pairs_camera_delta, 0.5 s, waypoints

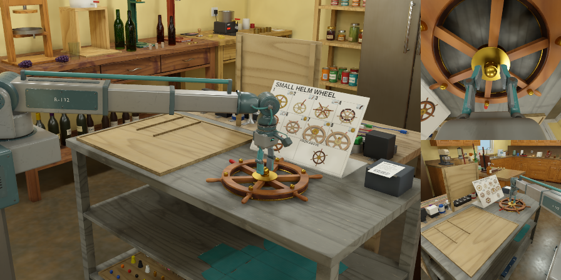R 188 96 1674, 0 94 34, -74 23 -63, 37. Camera 703, 0 -94 -33

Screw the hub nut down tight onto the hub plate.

position x=+0 y=+0 z=+0 rotation rx=-0.1 ry=-21.0 rz=-7.4 grip=-20
